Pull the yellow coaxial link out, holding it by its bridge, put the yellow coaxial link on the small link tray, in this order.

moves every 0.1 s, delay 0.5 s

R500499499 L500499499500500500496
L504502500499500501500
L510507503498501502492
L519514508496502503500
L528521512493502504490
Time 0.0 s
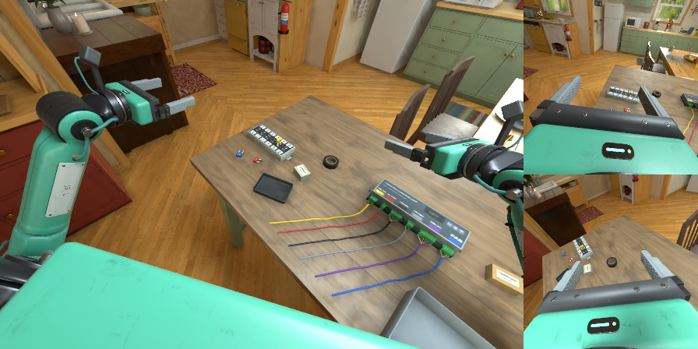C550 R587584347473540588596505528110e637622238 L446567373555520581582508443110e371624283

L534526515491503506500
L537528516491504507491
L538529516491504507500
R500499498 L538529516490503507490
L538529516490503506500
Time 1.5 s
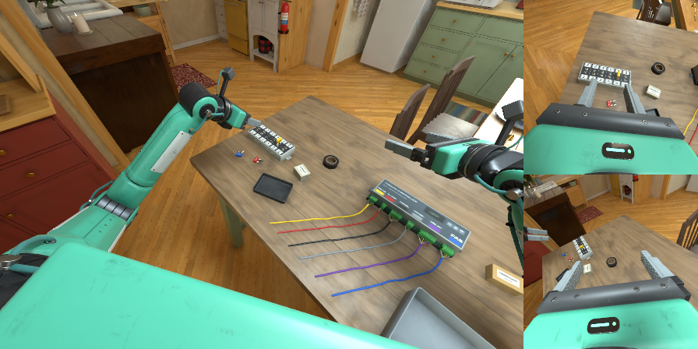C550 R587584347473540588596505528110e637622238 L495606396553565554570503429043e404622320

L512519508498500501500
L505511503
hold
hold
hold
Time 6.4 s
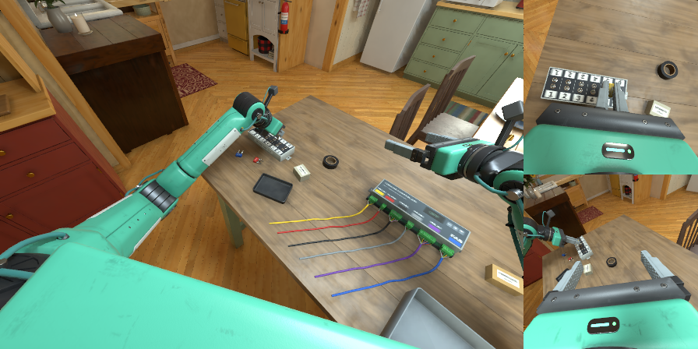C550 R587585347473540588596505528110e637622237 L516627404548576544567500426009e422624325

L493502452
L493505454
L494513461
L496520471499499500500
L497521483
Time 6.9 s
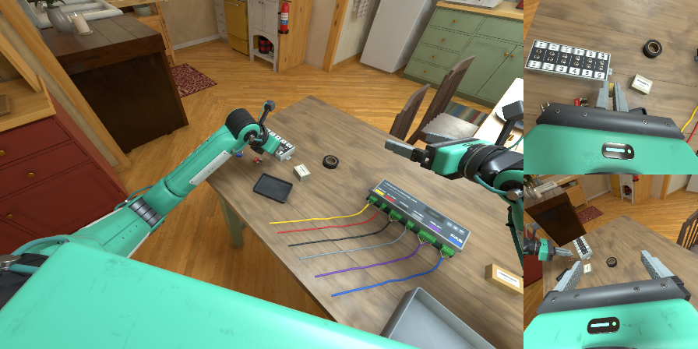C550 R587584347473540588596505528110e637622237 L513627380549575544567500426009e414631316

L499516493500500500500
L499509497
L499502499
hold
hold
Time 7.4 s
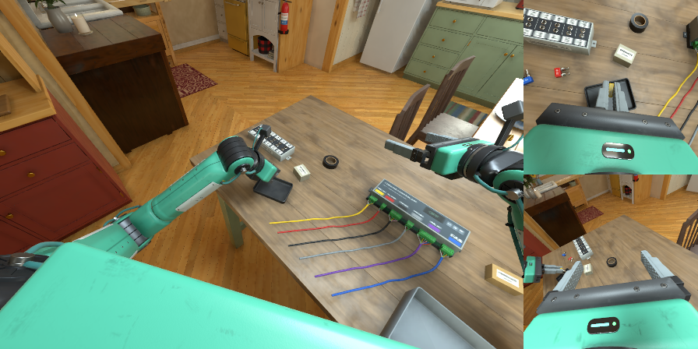C550 R587584347473540588596505528110e637622238 L511633360548576544568500427009e408637305

L500507499
L500515499
L499516499
L499511499
L499506499
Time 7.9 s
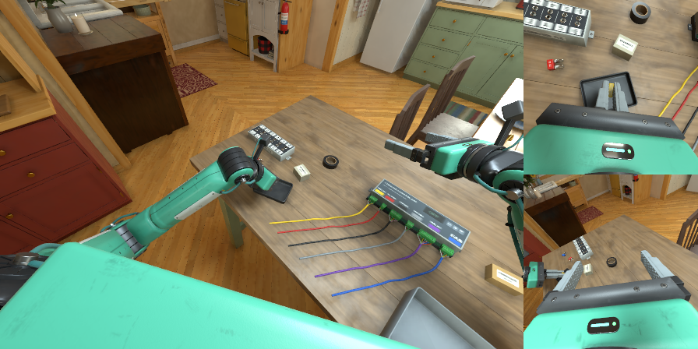C550 R587584347473540588596505528110e637622238 L510637360548576544568500426009e407637304

hold
hold
L499502500500500500521
hold
hold
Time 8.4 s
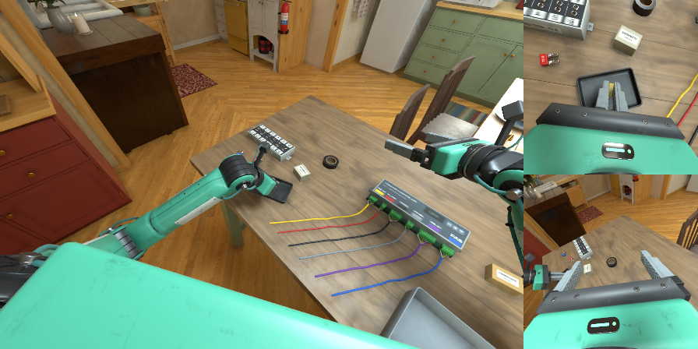C550 R587584347473539588596505528110e637622238 L510643360549575545568500426009e406639301

hold
L499497498500500500507
L497491497
L494483495500500500514
L491471491
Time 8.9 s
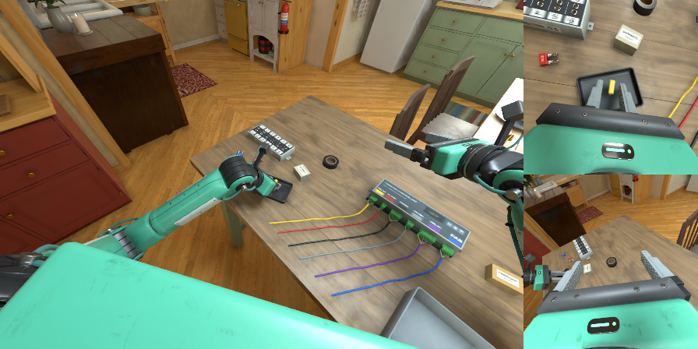C550 R587585347473540588596505528110e637622238 L510643360549575545568500426030e405639300

L488461488500500500514
L487457488
L487460488500500501505e503491515
L490469491
L494479494
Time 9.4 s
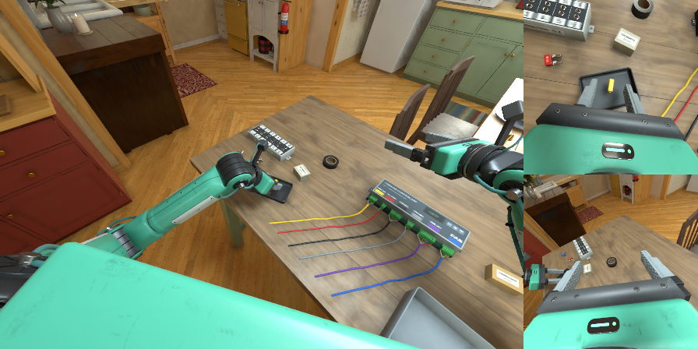C550 R587584347473540588596505528110e637622238 L508636358549575545568500426051e404637302

L497490496
L499496498
hold
hold
hold
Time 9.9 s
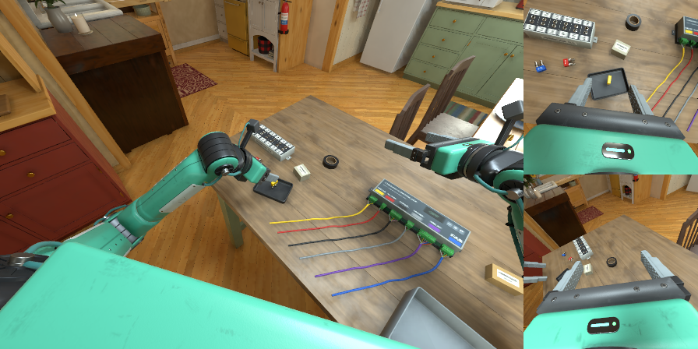C550 R587584347473540588596505528110e637622238 L503618353548576545568501426070e405632309

hold
L499499499
hold
hold
hold
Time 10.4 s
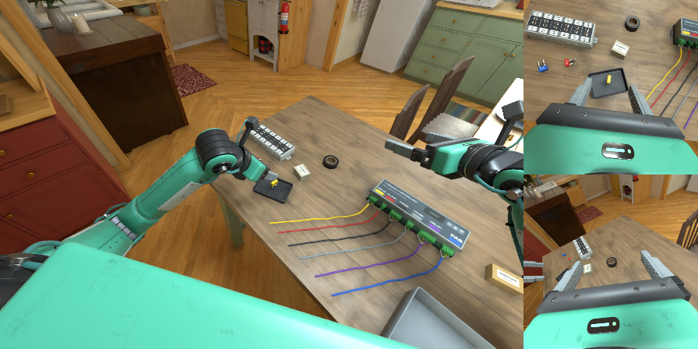C550 R587584347473540588596505528110e637622238 L503617352548576545568501426070e405632310

hold
hold
hold
hold
hold
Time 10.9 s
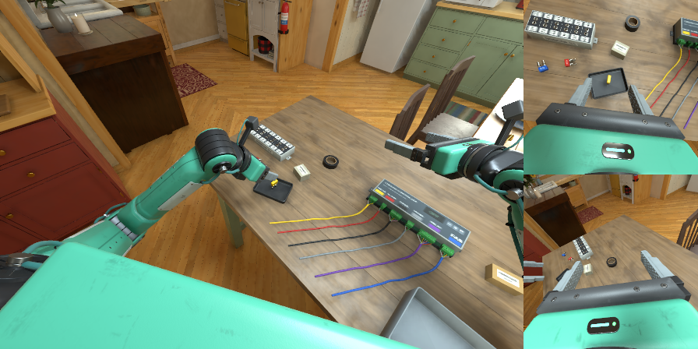C550 R587584347473540588596505528110e637622238 L503617352548576545568501426070e405632310

done
